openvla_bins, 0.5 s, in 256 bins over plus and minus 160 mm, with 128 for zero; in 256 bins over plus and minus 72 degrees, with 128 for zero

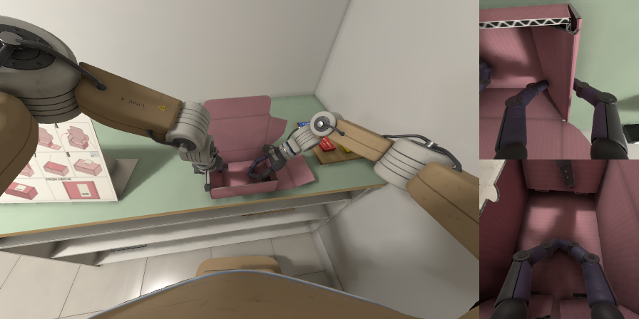R 45 55 616, -72 52 45, -17 -77 62, 0, tips 0 -7 144, 0 4 145. L -97 44 591, 0 30 95, -99 13 -4, 33, tips 0 25 146, 0 -24 147. Base. Head -2 51. Camera 528, 0 -63 -78

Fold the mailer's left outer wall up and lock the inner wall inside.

128 128 128 128 128 128 0 128 128 128 128 128 128 128 132 133 163 120 132 59 128 128 128 128 128 128 128 128 128 128 128
